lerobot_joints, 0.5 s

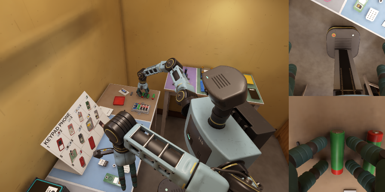R joints 33 104 -78 68 -57 56 -20, 224 -711 18, 0 0 -100, -91 42 0, 23, tips 19 -20 131, 19 19 132, -19 19 132, -19 -20 131. L joints 148 19 -123 83 -36 92 -42, 440 85 394, 0 0 -100, 0 -100 0, 112, tips 19 66 131, 19 -66 131, -19 -66 131, -19 66 131. Torso joints 733. Base. Camera 432 364 965, -15 -73 -66, -98 20 0
{"right_j1.pos": 32.6, "right_j2.pos": 104.3, "right_j3.pos": -77.7, "right_j4.pos": 68.3, "right_j5.pos": -57.4, "right_j6.pos": 55.8, "right_j7.pos": -19.5, "right_grip.pos": 20, "right_thumb_x.pos": 18.7, "right_thumb_y.pos": -19.6, "right_thumb_z.pos": 131.3, "right_index_x.pos": 18.6, "right_index_y.pos": 19.4, "right_index_z.pos": 131.5, "right_middle_x.pos": -18.6, "right_middle_y.pos": 19.5, "right_middle_z.pos": 131.6, "right_ring_x.pos": -18.6, "right_ring_y.pos": -20.2, "right_ring_z.pos": 131.0, "left_j1.pos": 148.5, "left_j2.pos": 18.8, "left_j3.pos": -123.4, "left_j4.pos": 82.8, "left_j5.pos": -36.0, "left_j6.pos": 92.4, "left_j7.pos": -41.7, "left_grip.pos": 100, "left_thumb_x.pos": 18.6, "left_thumb_y.pos": 66.1, "left_thumb_z.pos": 131.0, "left_index_x.pos": 18.6, "left_index_y.pos": -66.1, "left_index_z.pos": 131.0, "left_middle_x.pos": -18.6, "left_middle_y.pos": -66.1, "left_middle_z.pos": 131.0, "left_ring_x.pos": -18.6, "left_ring_y.pos": 66.1, "left_ring_z.pos": 131.0, "t1.pos": 732.9, "forward.pos": 0.0, "left.pos": 0.0, "turn_left.pos": 0.0}

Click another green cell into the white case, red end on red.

{"right_j1.pos": 32.5, "right_j2.pos": 104.1, "right_j3.pos": -78.0, "right_j4.pos": 68.2, "right_j5.pos": -57.3, "right_j6.pos": 55.4, "right_j7.pos": -19.6, "right_grip.pos": 1, "right_thumb_x.pos": 18.7, "right_thumb_y.pos": -13.2, "right_thumb_z.pos": 131.3, "right_index_x.pos": 18.6, "right_index_y.pos": 10.3, "right_index_z.pos": 129.9, "right_middle_x.pos": -18.6, "right_middle_y.pos": 11.0, "right_middle_z.pos": 129.9, "right_ring_x.pos": -18.6, "right_ring_y.pos": -13.8, "right_ring_z.pos": 131.0, "left_j1.pos": 148.4, "left_j2.pos": 18.7, "left_j3.pos": -123.3, "left_j4.pos": 82.7, "left_j5.pos": -36.0, "left_j6.pos": 92.4, "left_j7.pos": -41.7, "left_grip.pos": 100, "left_thumb_x.pos": 18.6, "left_thumb_y.pos": 66.1, "left_thumb_z.pos": 131.0, "left_index_x.pos": 18.6, "left_index_y.pos": -66.1, "left_index_z.pos": 131.0, "left_middle_x.pos": -18.6, "left_middle_y.pos": -66.1, "left_middle_z.pos": 131.0, "left_ring_x.pos": -18.6, "left_ring_y.pos": 66.1, "left_ring_z.pos": 131.0, "t1.pos": 732.9, "forward.pos": 0.0, "left.pos": 0.0, "turn_left.pos": 0.0}
